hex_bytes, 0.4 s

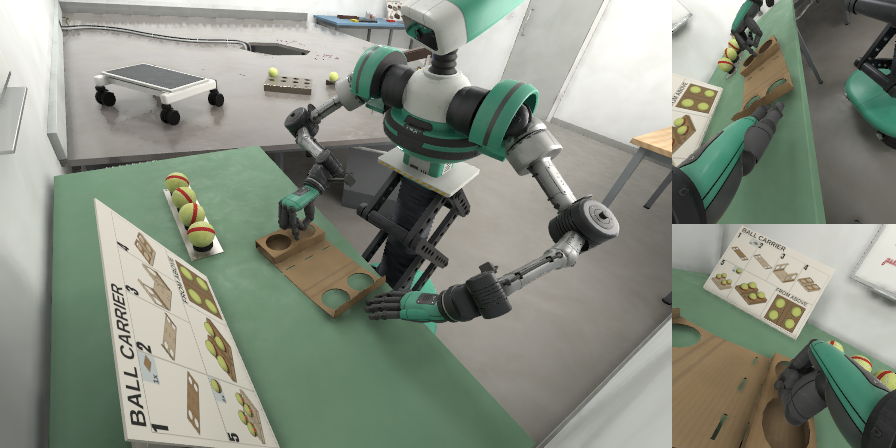R -52 576 692, -6 91 -40, -73 -31 -60, 0, tips 22 44 81, 19 41 122, 6 44 74, -10 40 66, -22 39 59. L 228 610 450, 3 100 -3, 81 -4 -58, 29, tips 55 -104 74, 27 -143 97, 4 -153 102, -18 -145 98, -39 -123 85. Base. Camera 613, 6 60 80, 99 -10 0

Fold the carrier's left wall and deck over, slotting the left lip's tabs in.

800800800800800800FFF80080080080080080080080080080080080080080080081574286784180880CB16800800800800800800800800800800800800800800800800800800
